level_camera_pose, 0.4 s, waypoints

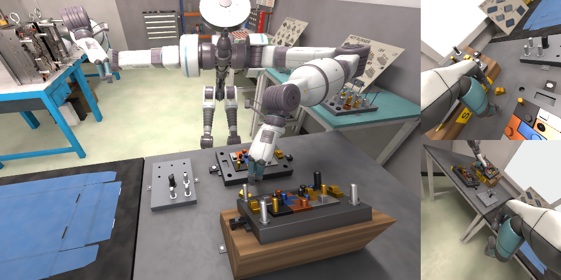R -447 326 790, 0 100 -1, 57 0 -82, 10, tips 24 37 133, 26 80 136, 9 54 93. L 142 485 405, -2 100 -5, 39 5 92, 30, tips 21 -23 154, 22 -92 155, 8 -54 93. Base. Camera 573, -1 64 77, 100 1 0
R388581448500600499557500418010t500500500i500500500m500500500 L535621351498600495539505592030t500500500i500500500m500500500 B500500500

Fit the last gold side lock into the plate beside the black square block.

R388582448500600499557500418009i500499500m500500499 L528628344496600493551508585030
